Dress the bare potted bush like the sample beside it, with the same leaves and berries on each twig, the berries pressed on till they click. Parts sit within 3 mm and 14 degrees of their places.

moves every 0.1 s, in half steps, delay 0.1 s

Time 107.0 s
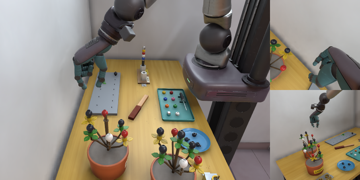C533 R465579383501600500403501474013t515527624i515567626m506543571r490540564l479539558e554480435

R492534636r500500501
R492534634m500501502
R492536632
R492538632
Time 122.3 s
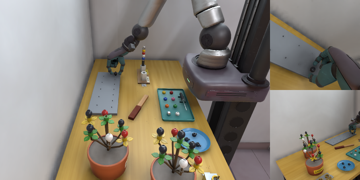C533 R475623483500600500400500509015t515526624i515568626m507543574r490540566l479539559e543493489

Rt500504500i500494500
Rt500504500i501494500
Rt500504500i501494500
Rt500504500i500498500
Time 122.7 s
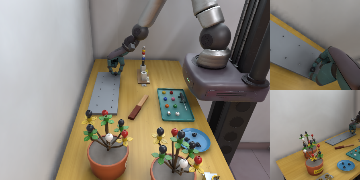C533 R475623483500600500400500509007t515531624i515561626m507543574r490540566l479539559e543493489

Rt500504499i500494498
Rt501509497i502489496m500500497r500500497l500500498
R500498500t501514495i503485494l501500497
R500490500m500500497r500500497
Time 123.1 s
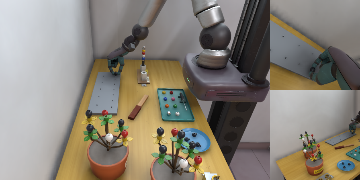C533 R475623483500600500400500509005t515531624i516559626m507543573r490540565l479539559e543493489

R502478500t502515495m500500497r500500497l501501497
R502458494i501487496m500500497
R503440482m500500497r500500497l500500498
R503426454500498500500m500500497r500501497l500500498
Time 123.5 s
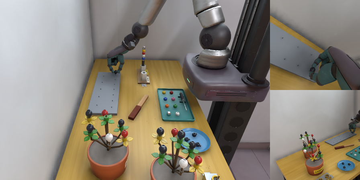C533 R475620483500600500400500509004t515532624i516558625m507544569r490540561l479540555e545491487

R504420424500496500500
R507424400500494500500m500500497r500501497l500501498
R507430390500494500500
R507444398500494500500
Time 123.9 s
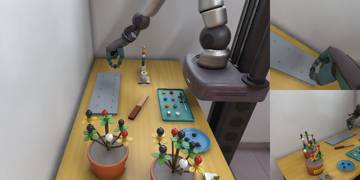C533 R475607472500600500400500507004t515532624i516559626m507544566r490541558l479540553e552482472

R505454412m500501498r500501499l500501499
R504464422500496500500
R504468428498496500500
R502470430498494500500
